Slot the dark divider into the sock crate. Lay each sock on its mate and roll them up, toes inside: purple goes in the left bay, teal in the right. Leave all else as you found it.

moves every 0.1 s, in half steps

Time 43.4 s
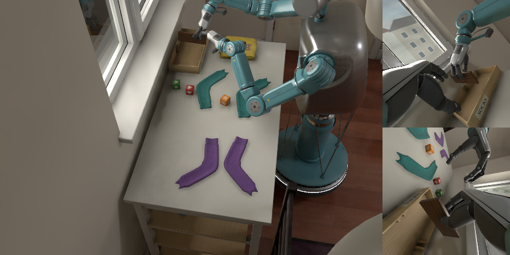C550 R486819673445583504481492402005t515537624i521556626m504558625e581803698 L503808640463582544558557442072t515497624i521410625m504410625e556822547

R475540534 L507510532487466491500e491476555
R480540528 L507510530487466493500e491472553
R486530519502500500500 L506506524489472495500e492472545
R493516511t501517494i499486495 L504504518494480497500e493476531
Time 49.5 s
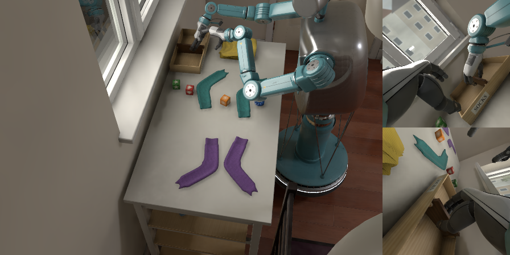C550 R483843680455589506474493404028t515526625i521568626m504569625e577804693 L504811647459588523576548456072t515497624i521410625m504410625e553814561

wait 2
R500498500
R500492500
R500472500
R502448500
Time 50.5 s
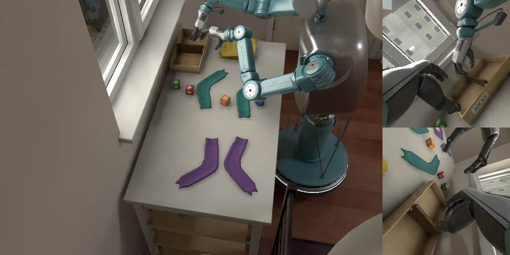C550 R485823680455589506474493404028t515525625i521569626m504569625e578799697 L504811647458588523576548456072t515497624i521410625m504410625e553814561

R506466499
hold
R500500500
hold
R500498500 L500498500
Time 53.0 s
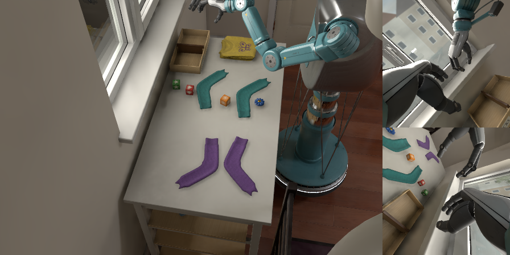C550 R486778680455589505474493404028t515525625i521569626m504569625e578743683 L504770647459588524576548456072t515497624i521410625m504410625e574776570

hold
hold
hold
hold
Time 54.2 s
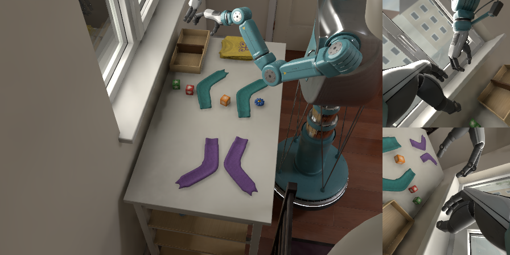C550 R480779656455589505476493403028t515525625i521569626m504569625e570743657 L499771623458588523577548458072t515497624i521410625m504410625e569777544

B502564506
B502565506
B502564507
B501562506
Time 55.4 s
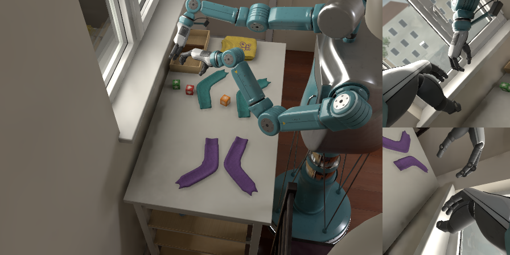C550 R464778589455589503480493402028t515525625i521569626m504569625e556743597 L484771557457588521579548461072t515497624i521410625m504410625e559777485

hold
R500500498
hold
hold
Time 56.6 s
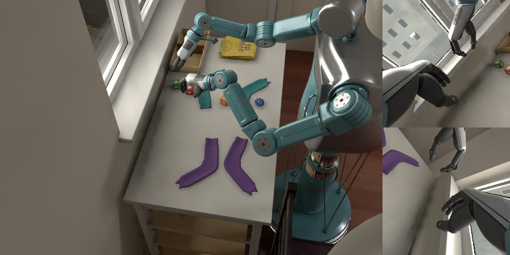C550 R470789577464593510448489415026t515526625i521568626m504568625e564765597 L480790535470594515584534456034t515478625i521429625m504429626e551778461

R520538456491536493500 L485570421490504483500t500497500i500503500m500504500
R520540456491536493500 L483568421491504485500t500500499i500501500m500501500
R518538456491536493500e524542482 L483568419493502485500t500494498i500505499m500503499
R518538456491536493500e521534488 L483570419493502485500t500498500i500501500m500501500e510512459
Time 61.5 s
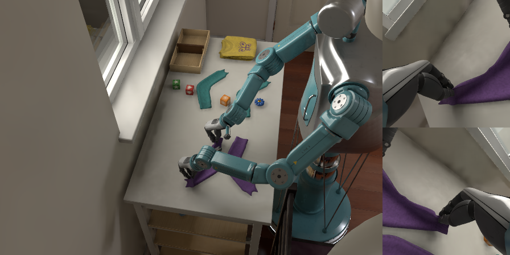C550 R506841517506600496414507550000t514538626i521550626m504550625e566775564 L479842471505600496586493450000t515464625i522451625m505452626e559782430

R536414481500492504500e480474540 L552414477502492504500m500506497
R535408483503488506500e481474536 L554410477503490506500
R533408485503486506500e484476528 L554408479503486508500
R525424490503484508500e486478525 L554422481503482508500
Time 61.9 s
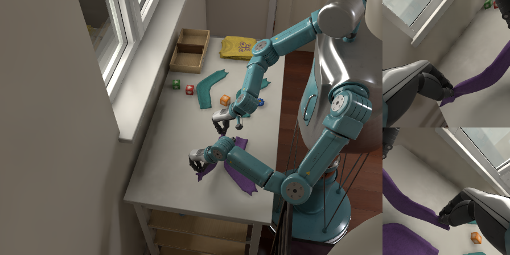C550 R513822513501600497409502542000t514538626i521550626m504549625e562770572 L490822467500600498590499457000t514463625i520450625m504452626e568781415

R514444495503480512500 L551444485503478510500
R500474500505474514500 L547474490503474514500
R489496507505468516500 L544496494503470516500
R485506509504466518500e508506539 L544508496506468518500
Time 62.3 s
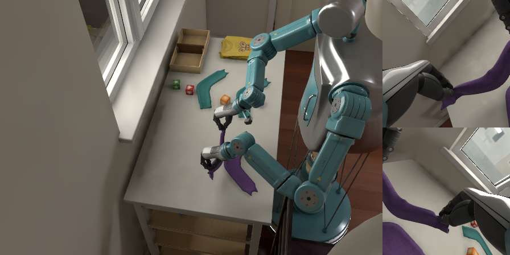C550 R512818514490599500403490523000t514538626i521550626m504549625e560767578 L500818465490599500597510476000t514463625i520450625m504452626e578783408

R483508512504466520500e510504541 L544510498506466520500
R485510511504466520500 L542508496504466520500
R483508510504468520500 L540508496504468518500
R487506507503474514500 L532508497503474514500
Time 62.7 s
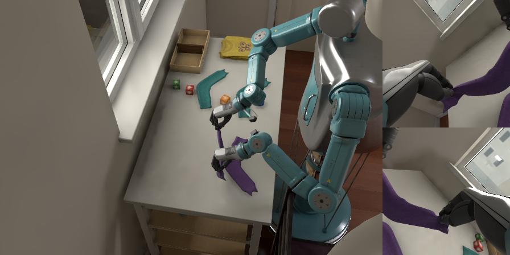C550 R508819516476597499403476499000t514538626i521550626m504549625e562767586 L509819464476597499597524500000t514463625i520450625m504452626e592790411

R491504507503482510500 L522506498501482510500
L510502499501492506500
L504502500
hold
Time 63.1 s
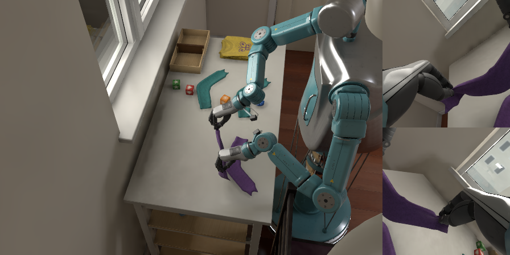C550 R507820517473596498404473493000t514538626i521550626m504549625e562767589 L511820464473596498596527506000t514463625i520450625m504452626e597793413

hold
hold
hold
hold
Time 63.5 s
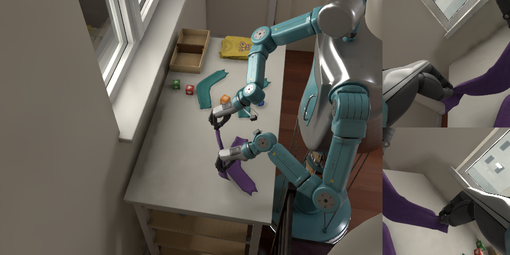C550 R507820517473596498404473494000t514538626i521550626m504549625e562767589 L511820464473596498596527506000t514463625i520450625m504452626e597793413

hold
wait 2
R500502500
L500502500
R500502500e504488498 Le504490504
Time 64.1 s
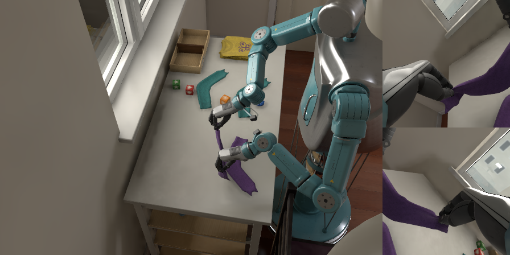C550 R507820517473596498404473494000t514538626i521550626m504549625e563767589 L510820464473596498596527506000t514463625i520450625m504452626e597793413

Re507480493 Le509478505
Re511476491 Le511470507
Re513480493 Le511472507
R500500500e511482493 L500500500e509476505
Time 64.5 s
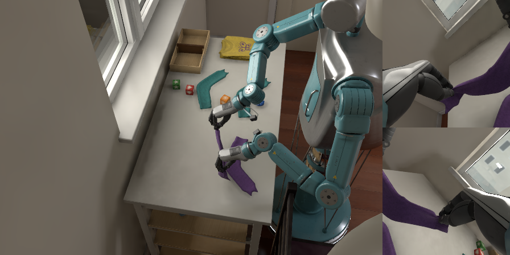C550 R507820517473596498404473494000t514538626i521550626m504549625e564763588 L511820464473596498596527506000t514463625i520450625m504452626e599787414

Re508488495 L500498500e504484504
Le502494502
L500500500
hold
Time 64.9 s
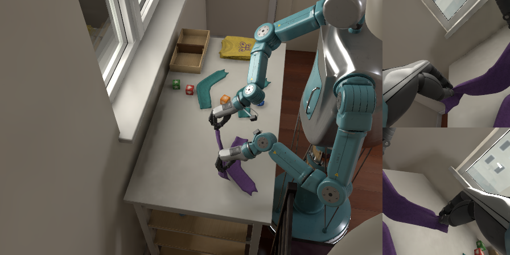C550 R507820517473596498404473494000t514538626i521550626m504549625e565761587 L511820464473596498596527506000t514463625i520450625m504452626e600785414

hold
hold
hold
R500516500 L502516500500498500500
R504534500 L504534500
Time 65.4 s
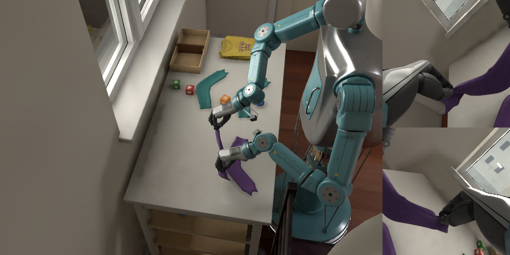C550 R507821517473596498404473494000t514538626i521550626m504549625e566762587 L511821464473596498596527506000t514463625i520450625m504452626e600786415

R512548501500498498500 L512550501500498496500
R522552502500498496500 L522554502499500494500
R538546503501500488500e510514499 L538546503501500486500
R551536503502500480500e506506503 L551536503502500480500
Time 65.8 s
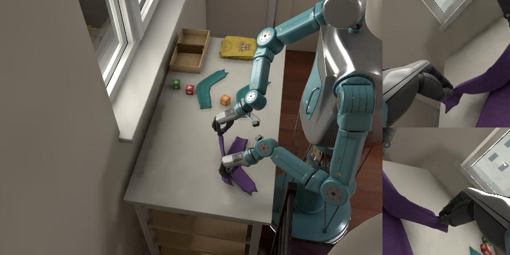C550 R512831517478597498403478493000t514538626i521550626m504549625e569766586 L516831464478598498597522507000t514463625i520450625m504452626e604787416

R551532503501500472500e504502504 L553532503501500472500
R549538504501500466500e502502500 L551536503501500466500
R546540502503500462500 L544538502503500464500
R544540502503500462500 L542540502503500462500
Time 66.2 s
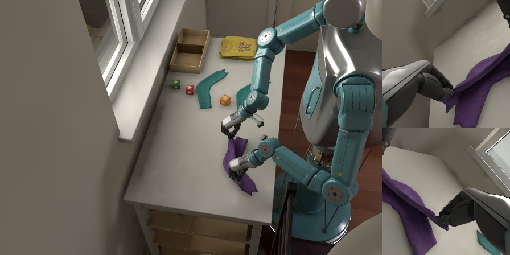C550 R524839518501600500400501493000t514538626i521550626m504549625e569767586 L527839465501600500600499507000t514463625i520450625m504452626e604786416

R542538502503500464500 L540540502503500464500e482498502
R538538503503500468500 L538540503503500468500
R526534502502500480500 L528534501502500478500
R516526501499500490500 L516526501
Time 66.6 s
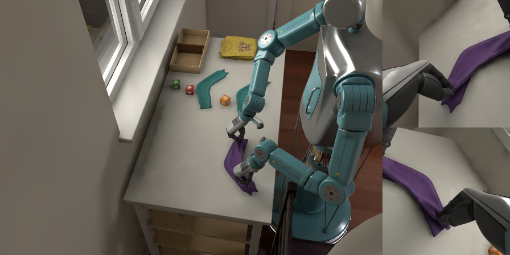C550 R532847518523597502403523493000t514538626i521550626m504549625e570768583 L536847465524597502597476507000t514463625i520450625m504452626e602786416

L506514499500500498500
R502504502500500500500
hold
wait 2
R500498500t502518494i499489495 L502498502t502484495m501505497
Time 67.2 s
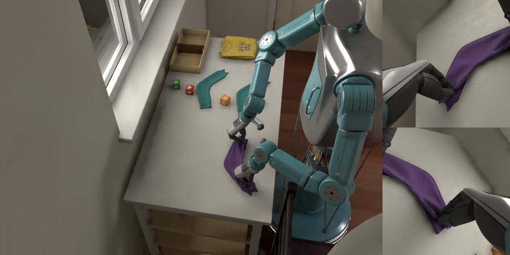C550 R533849518524597501403524493000t514538626i521550626m504549625e571769583 L537849465525597502597475507000t514463625i520450625m504452626e602787417

R502496500t502510496i499496498m500502499 L502496502t502491497i501504499m500499499
R504496500t501497498i499509500m500512500 L504494500t501503499i501490501m500487500
R506494499t501488499i499517501m500517500 L506494499t501510499i501486500m500485499
R506488499t501486500i499516500m500515501 L506490499t500512499i500481500m501485499
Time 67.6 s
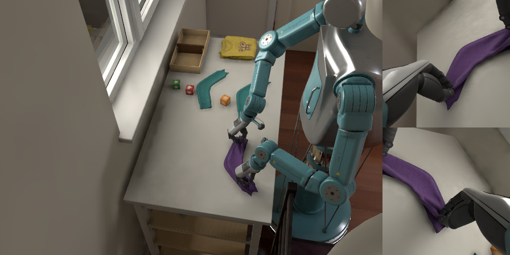C550 R534848518524597502403524493002t515538624i521555626m504556625e571769584 L537848466525597502597475507002t515463624i521446626m504445625e603787416

R506482499t500490500i500510499 L506482499t500509500i500488499m500490500
R508470501500500504500i500503499m500503500 L508470499498500504500i500495500
R510460501499500510500e494488521 L510460501499500510500
R512456503500500522500e498490524 L514456501498500522500i500501500
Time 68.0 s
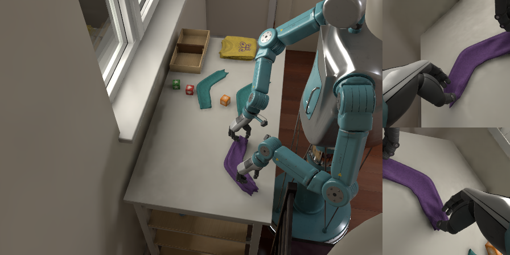C550 R536842518521598501402521493027t515526624i521568625m504568625e570767587 L539842466521598501598479507027t515474624i521432626m504433625e605786414

R514458501499500530500 L516458501499500530500
R514464501497500530500 L514464501499500530500
R512472501498500524500 L510472503498500524500
R506484499 L506484501499500512500
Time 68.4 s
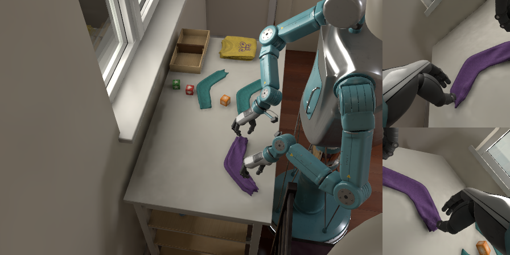C550 R538834519500600500400500493027t515526624i521568625m504568625e572768591 L541834466501600500600499507027t515474624i521433625m504432625e613784411

R502496498500500504500
hold
L500500500500500500500
R500498500t500497500i500503500m500503500 L498498500
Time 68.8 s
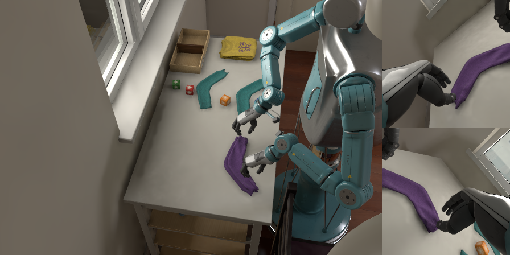C550 R538834518498600500400498493027t515526624i521568625m504568625e572768591 L541834466499600500600501507027t515474624i521433625m504432625e614784411

R496494498500494500500t500491500i500509500m500509500 L494490501500506502500
R492490497500488500500t500486500i500514500m500514500 L486478501502512504500
R485482493500478498500t500485500i500514500m500514500 L474458504505520506500
R481474490502470498500e477464512 L462440505507528509500
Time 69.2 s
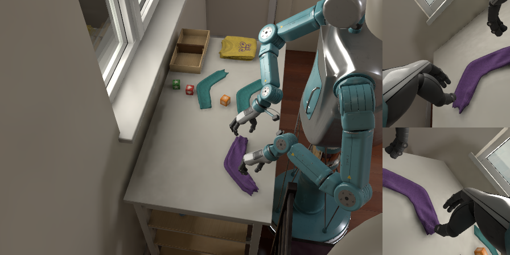C550 R536831518499600500401499484053t515513624i521581625m504581625e570765593 L538829466496600502600504499027t515474624i521433625m504432625e611782408

R477468488502464500500t500495500e473456513 L454428506509534511500
R477466488502462500500e475456512 L454426506509536511500
R475466488500462498500e477456512 L454426506509536511500
R475466486500462498500e477454508 L454424506509536511500
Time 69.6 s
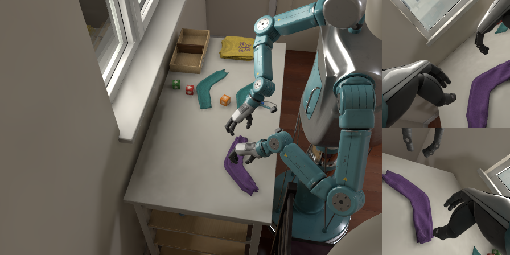C550 R531824515499600501409500458062t515508624i521585625m504585625e565756595 L529813468489599509596513474027t515474624i521433625m504432625e601772398

R475466486500462500500e476452504 L452424506509536511500
R477466486500462500500 L452424504509534511500
R477466488502462498500 L452426504509534509500
R477466488502462498500 L454426506509536509500
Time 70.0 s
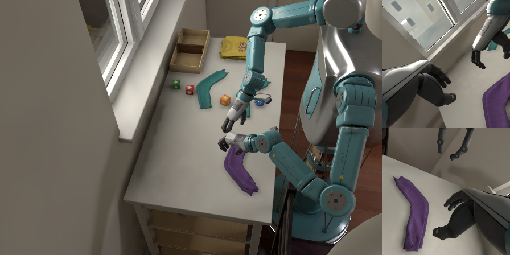C550 R526817512499600501425500434062t515508624i521585625m504585625e560745596 L518797469485597519584522451027t515474624i521433625m504432625e590760391

R477466486502462500500 L454426506511536511500
R477466486500460500500 L452426506511536511500
R477466488500460498500 L452426506509536511500
R475466488502462498500 L452426506509536511500
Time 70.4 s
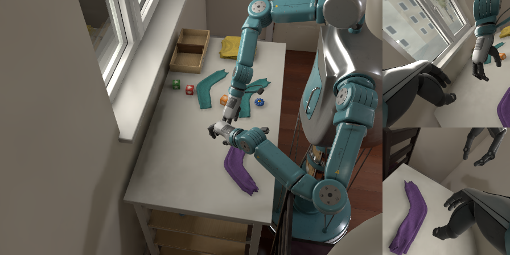C550 R521810509500600502447501415062t515508624i521585625m504585625e556734592 L508781471484594529567532433027t515474624i521433625m504432625e581750389

R475466486502462500500 L452426506509536511500
R477466486502462500500 L454426506509536511500
R477466486500462498500 L455424508509536511500
R477466486500460498500 L453426508509536511500
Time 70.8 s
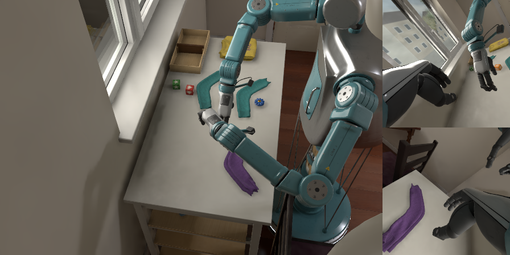C550 R516803507499600503469502405062t515508624i521585625m504585625e554730587 L499766472485591538547541422027t515474624i521433625m504432625e570750395

R477468488502460498500 L452428506509536511500
R477466486502460500500 L458434506509532509500
R477466486500462500500 L468448505507524507500
R477466486500462500500 L480466504503516506500
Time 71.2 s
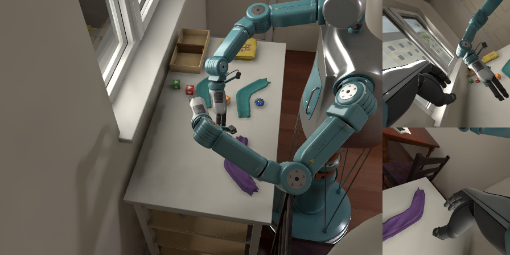C550 R510795504499600503501503400062t515508624i521585625m504585625e553733579 L489750474489587548522549416027t515474624i521433625m504432625e557748406

R479468488502462500500 L490484501
R481470488502466500500 L496496500500502500500
R485478491502474500500
R489486495500484500500 L500502500
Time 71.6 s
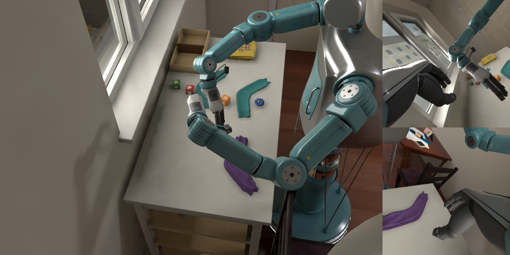C550 R507789501500600503525503403062t515508624i521585625m504585625e552731565 L488748474490587549518550415027t515474624i521433625m504432625e555747408

R494494499500492502500
hold
hold
B499500501
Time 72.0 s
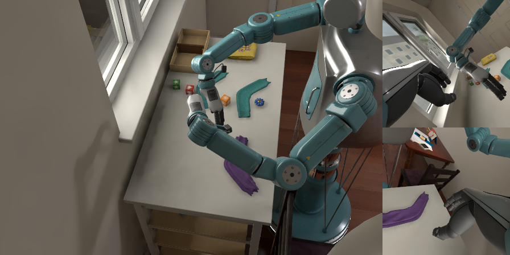C550 R506788501499600503528504404062t515508624i521585625m504585625e553731563 L488748474490587549518550415027t515474624i521433625m504432625e555747408

B492503510
B478508527
B464513544
B454516556
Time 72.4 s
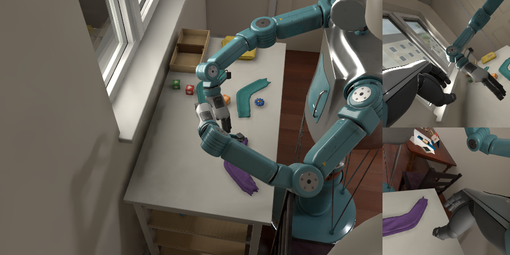C550 R514789488499600503535503407062t515508624i521585625m504585625e557731553 L498749460487587548525550417027t515474624i521433625m504432625e571747398

B451517559
B455516555
B464513544
B478508528
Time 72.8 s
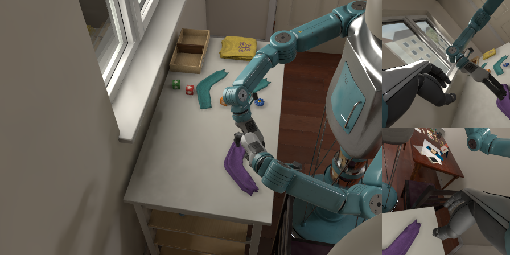C550 R540788459498600503550504414062t515508624i521585625m504585625e570731531 L528748429478587545538550422027t515474624i521433625m504432625e609747381

hold
hold
B500500500
R502504498 L500504498
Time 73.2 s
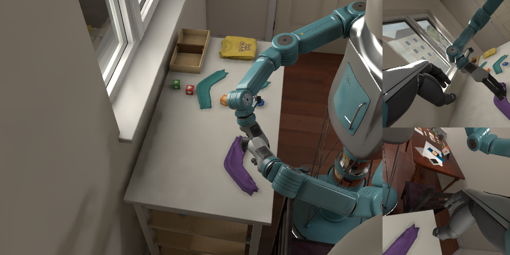C550 R541789458498600503552504415062t515508624i521585625m504585625e571731529 L530749427478587544540550423027t515474624i521433625m504432625e613747380

R510510495e500528500 L508510495e496522504
R502524498e498550502 L502524498e495540509
R492540503e496562504 L492540503e493552507
R496546502e494564505 L496546500e494556505
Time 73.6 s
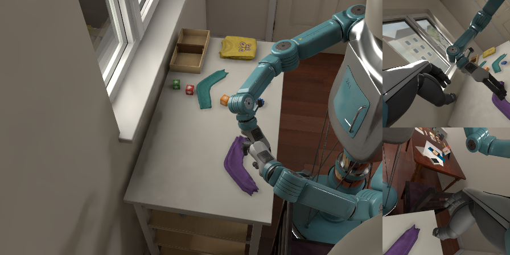C550 R542793457498600503552504415062t515508624i521585625m504585625e571740529 L531754426478587545540550423027t515474624i521433625m504432625e613754381

R502550500e496566502 L502550500e496558504
R502544498500500500500e494560503 L502544500e496552502
R500542500e492556505 L498542500e494550501
R498540500e491556507 L498542500e494550501
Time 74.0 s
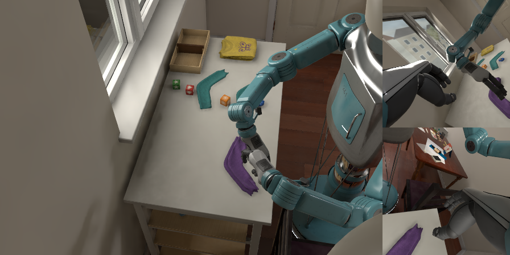C550 R542803457498600503552504415062t515508624i521585625m504585625e570753530 L531764426478587544540550423027t515474624i521433625m504432625e612766381

R500542500e490558505 L500542500e494550499
R500544500e492558505 L500542500e496550498
R500542500e492556505 L500540500e496548498
R500540500e492554505 L500540500e496548498
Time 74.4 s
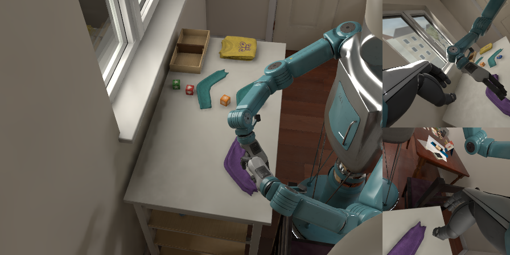C550 R542813457498600503552504415062t515508624i521585625m504585625e568765531 L531773426478587545540550423027t515474624i521433625m504432625e611777381

R500538500e490554505 L500540500500500498500e496546498
R500540500e490556505 L500542500e496548498
R500540500e490554505 L500538500e496548496
R500540500e490554505 L500538500e496548496
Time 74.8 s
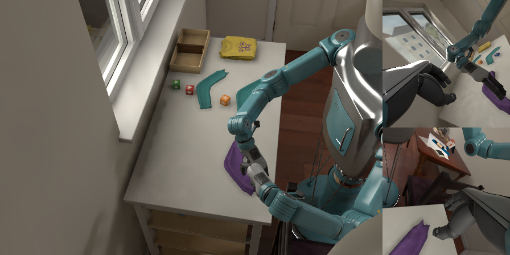C550 R542821457498600503552504415062t515508624i521585625m504585625e566777532 L531782426478587544540549423027t515474624i521433625m504432625e610787381

R500538500e490556503 L500538500e496548496
R500540500e492558503 L500542500e496550496
R500540500e490558503 L500540500e496550496
R500542500e490558503 L500540500e496550496
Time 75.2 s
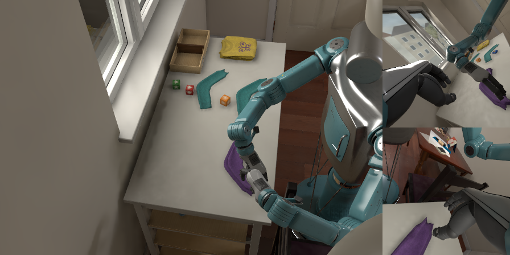C550 R542830457498600503552504415062t515508624i521585625m504585625e564790533 L531790426478587544540549423027t515474624i521433625m504432625e609797380

R500540500e492560501 L500540500e496550496
R500534500e492558501 L500536500e494548497
R502524500e490552501 L502524500500500502500e491542495
R502512500e494534499 L502510500e494526497
